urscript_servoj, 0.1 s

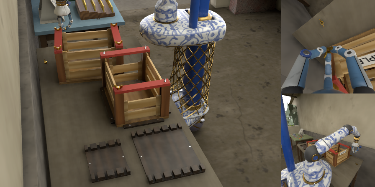R joints 13 58 18 55 -17 69 -116, 676 -58 958, 1 0 -100, -48 88 -1, 11, tips 0 -14 147, 12 7 146, -10 6 145. Torso joints 579. Base. Camera 766 2001 1953, -21 -78 -59, -96 26 0
servoj([0.2324, 1.0095, 0.3156, 0.9513, -0.2895, 1.2105, -2.0309])
rq_move(236)
set_thumb([0.000, -0.014, 0.147])
set_index([0.012, 0.007, 0.146])
set_middle([-0.010, 0.006, 0.145])
set_torso([0.579])
set_base([0.000, 0.000, 0.0000])

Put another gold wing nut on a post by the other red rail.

servoj([0.2287, 0.8727, 0.3453, 1.0385, -0.2773, 1.2723, -2.0479])
rq_move(255)
set_thumb([0.000, -0.004, 0.142])
set_index([0.004, -0.001, 0.140])
set_middle([-0.003, 0.001, 0.141])
set_base([0.000, 0.000, -0.0001])
